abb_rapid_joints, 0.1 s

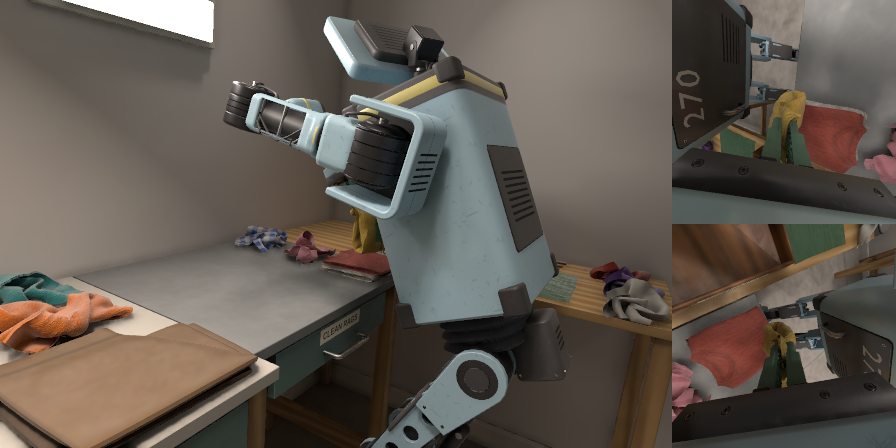R joints 100 48 -67 131 125 -104 7, 260 -181 1031, -53 6 -85, -84 11 53, 8. L joints 127 2 -96 99 134 -84 -6, 275 -58 1031, -52 6 -85, 85 -10 -52, 9. Torso joints 435. Base. Camera -325 909 1192, 55 -81 -19, -82 -57 7
T_ROB_R: MoveAbsJ [99.6,48.0,-66.6,130.8,124.6,-104.5,7.2], vmax, fine, tool0;
T_ROB_R: g_MoveTo 7.6;
T_ROB_L: MoveAbsJ [126.9,2.2,-96.4,98.8,134.0,-84.4,-5.7], vmax, fine, tool0;
T_ROB_L: g_MoveTo 8.5;
Set_torso [434.9];
Set_base [0.0,0.0,0.0];

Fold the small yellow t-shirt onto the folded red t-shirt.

T_ROB_R: MoveAbsJ [101.3,49.7,-68.7,132.3,125.7,-105.0,2.7], vmax, fine, tool0;
T_ROB_R: g_MoveTo 5.2;
T_ROB_L: MoveAbsJ [127.8,1.4,-96.9,101.0,135.2,-79.9,-0.3], vmax, fine, tool0;
T_ROB_L: g_MoveTo 6.5;
Set_base [0.0,0.1,0.0];
